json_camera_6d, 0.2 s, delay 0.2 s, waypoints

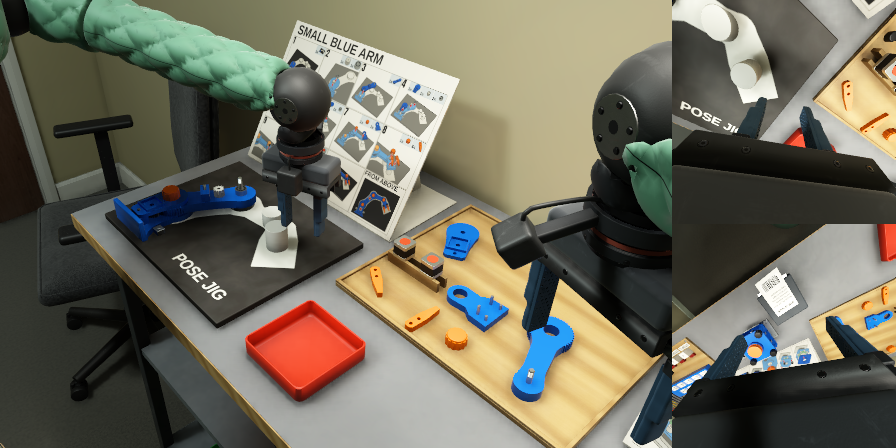R 194 109 477, -1 82 58, -42 -53 74, 110. L -52 -2 978, -1 81 58, 89 27 -36, 48. Base. Camera 663, 1 -81 -58
{"right": {"position": [0.194, 0.109, 0.477], "rotation": [-0.909, 0.236, -0.343, -0.416, -0.527, 0.741], "gripper": 0.110}, "left": {"position": [-0.052, -0.002, 0.978], "rotation": [0.450, -0.514, 0.730, 0.893, 0.268, -0.362], "gripper": 0.048}, "base": [0.000, 0.000, 0.000]}

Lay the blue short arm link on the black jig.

{"right": {"position": [0.194, 0.110, 0.477], "rotation": [-0.907, 0.239, -0.347, -0.422, -0.526, 0.738], "gripper": 0.110}, "left": {"position": [0.049, 0.033, 0.928], "rotation": [0.475, -0.508, 0.719, 0.880, 0.281, -0.382], "gripper": 0.048}, "base": [0.000, 0.000, 0.000]}
